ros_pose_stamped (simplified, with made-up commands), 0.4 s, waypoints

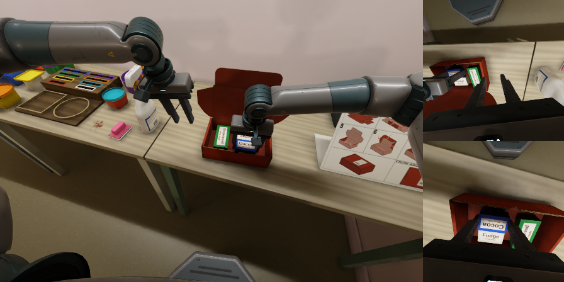R 568 -78 817, 20 -2 -98, 9 100 0, 78. L 548 148 962, 20 -15 -97, 8 99 -14, 41. Base. Camera 134 9 1350, 64 7 -76, 11 -99 0
right_pose: {position: {x: 0.5681, y: -0.0779, z: 0.8175}, orientation: {x: 0.047, y: 0.994, z: -0.006, w: 0.100}}
right_gripper: {position: 0.0780}
left_pose: {position: {x: 0.5481, y: 0.1481, z: 0.9618}, orientation: {x: 0.031, y: 0.992, z: -0.073, w: 0.103}}
left_gripper: {position: 0.0408}
base: {forward: 0.0000, left: 0.0000, turn_left: 0.000}

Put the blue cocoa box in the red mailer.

right_pose: {position: {x: 0.5670, y: -0.0782, z: 0.8046}, orientation: {x: 0.045, y: 0.994, z: -0.006, w: 0.103}}
right_gripper: {position: 0.0931}
left_pose: {position: {x: 0.5469, y: 0.1478, z: 0.9626}, orientation: {x: 0.031, y: 0.992, z: -0.073, w: 0.103}}
